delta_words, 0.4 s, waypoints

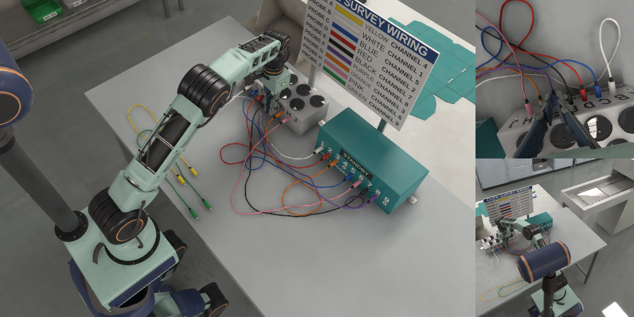R 90 1080 909, 0 100 0, -63 0 78, 10. Base. Camera 1134, -2 84 55, 100 2 0

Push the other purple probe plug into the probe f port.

R right 9 down 1 away 7 tipaway 0 close 10 B500500500
